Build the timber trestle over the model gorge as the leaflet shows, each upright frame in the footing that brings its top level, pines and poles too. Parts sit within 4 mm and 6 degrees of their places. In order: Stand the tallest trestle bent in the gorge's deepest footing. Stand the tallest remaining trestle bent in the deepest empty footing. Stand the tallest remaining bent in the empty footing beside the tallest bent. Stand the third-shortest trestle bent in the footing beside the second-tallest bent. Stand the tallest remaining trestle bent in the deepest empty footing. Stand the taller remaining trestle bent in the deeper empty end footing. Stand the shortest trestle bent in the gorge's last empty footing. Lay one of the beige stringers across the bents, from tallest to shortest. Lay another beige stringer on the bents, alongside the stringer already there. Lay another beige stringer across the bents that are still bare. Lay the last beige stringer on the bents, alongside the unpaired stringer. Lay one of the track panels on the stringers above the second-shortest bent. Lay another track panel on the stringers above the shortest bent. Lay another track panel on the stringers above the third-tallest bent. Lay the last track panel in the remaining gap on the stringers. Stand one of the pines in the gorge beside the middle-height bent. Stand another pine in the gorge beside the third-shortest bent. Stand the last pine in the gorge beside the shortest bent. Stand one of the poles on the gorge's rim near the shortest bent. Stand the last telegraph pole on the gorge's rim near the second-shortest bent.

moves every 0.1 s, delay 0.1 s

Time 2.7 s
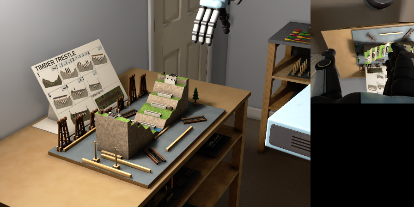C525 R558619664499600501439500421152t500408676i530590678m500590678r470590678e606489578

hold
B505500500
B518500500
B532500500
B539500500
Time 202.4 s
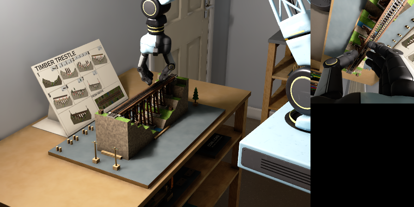C525 R503654644498600509400498503022t500476676i530521678m500521678r470522678e575513582

R521502521503482501500
R521502520503482501500
R521501521504482501500
R520501521504482502500
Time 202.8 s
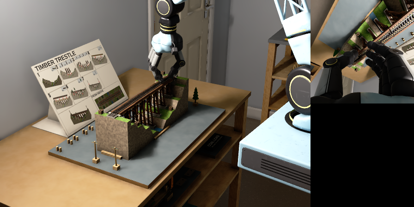C525 R512655654494599513403497476022t500476676i530521678m500521678r470522678e583512586

R520502520503482502500
R521502521502482502500
R521502521502482502500
R521502521503482503500
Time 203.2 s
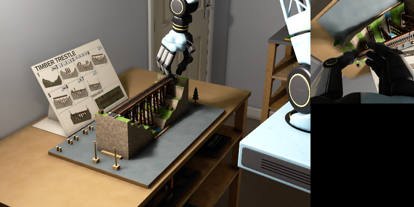C525 R521656663488598515414497450022t500476676i530521678m500521678r470522678e592513591

R521502521503482503500
R521502522502482503500
R521504522502482503500
R522507522502482503500
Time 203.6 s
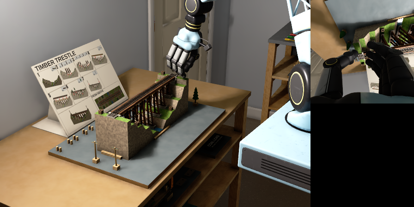C525 R530657672480597514431496428022t500476676i530521678m500521678r470522678e604515598

R522510522501482504500
R521514522501482504500e542523530
R520520521501482504500
R517525518501482504500
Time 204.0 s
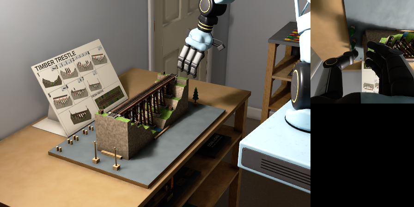C525 R539661682472596510453496412022t500476676i530521678m500521678r470522678e620522609

R512529514501483503500
R509531509501485503500
R505527505501489502500
R502521501500493502500
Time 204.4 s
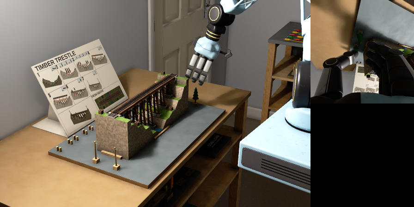C525 R545673688466594503477495403022t500476676i530521678m500521678r470522678e633536623

R500511500
R500504500
hold
hold
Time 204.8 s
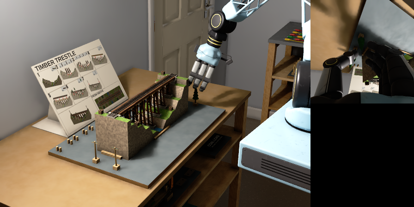C525 R546679689465593501484495401022t500476676i530521678m500521678r470522678e636541627

R501509501
R502518502
R501519502
R500513501
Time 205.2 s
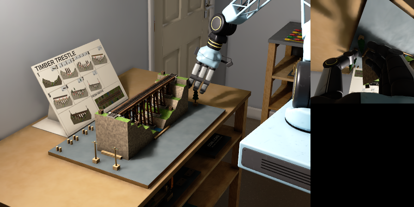C525 R546683689465594501484495402022t500476676i530521678m500521678r470522678e636544629

R500506499
hold
hold
hold
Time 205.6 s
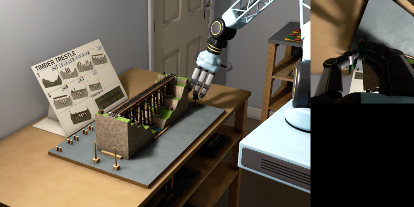C525 R546686689465594501484495402022t500476676i530521678m500521678r470522678e635545630

R500500500t500501500i500498500m500498500r500498500
Rt500504500i500495500m500495500r500495500
Ri500495500m500495500
Rt500504500i500495500m500495500r500495500
Rt500504500i500495500m500495500r500495500
Rt500504500i500496500m500496500r500495500
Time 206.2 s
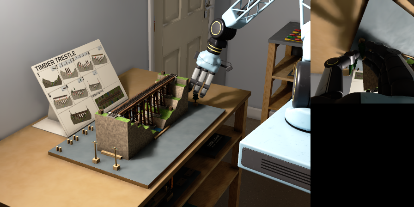C525 R546687689465594501484495402014t500479676i530517678m500517678r470517678e635545630

Rt500504500
Rt500501499r500500499
R500499500t500502498i500499499m500497498r500500499
R500493500t500502499
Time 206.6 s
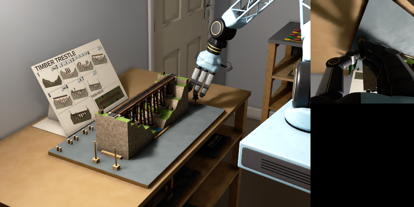C525 R546687689465594501484495402010t500482676i530513678m500515679r470513678e635545630

R500486500t500504499i500498499m500496498r500498500
R501478500m500496499
R500472500500499500500
R499466499500498500500
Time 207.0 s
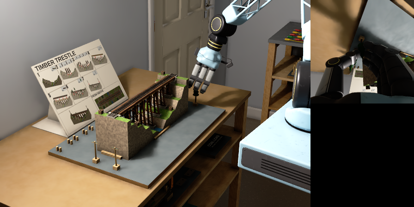C525 R546681689465594501483495402009t500483675i530512677m500515678r470512677e636542628

R499461498500498500500m500495499
R498455496500497500500t500502499
R495453493500497500500
R491454487499497500500
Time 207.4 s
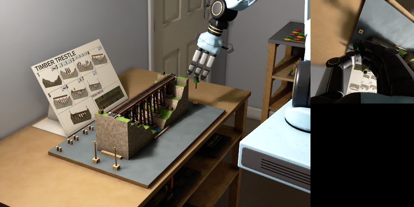C525 R546664688465594501487496401009t500483675i530511677m500515679r470511677e638535620

R486458480499496500500
R480469472499496500500
R474482465500497500500
R471495461500497500500
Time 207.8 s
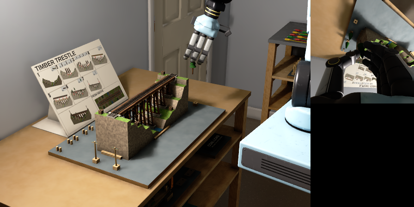C525 R540647680465594499491495400009t500482675i530511677m500515679r470511677e637525611

R471506459499497500500
R472514460499496500500e481494496
R473519463500496500500
R476523467500497500500
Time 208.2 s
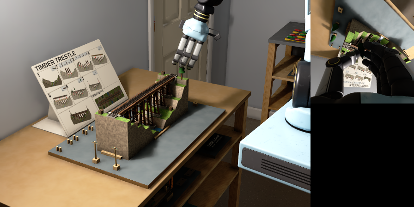C525 R527648662465594497496495400009t500482675i530511677m500515679r470511677e629521606

R481527473500498500500
R487529482500498501500
R492529488500498501500
R496525494
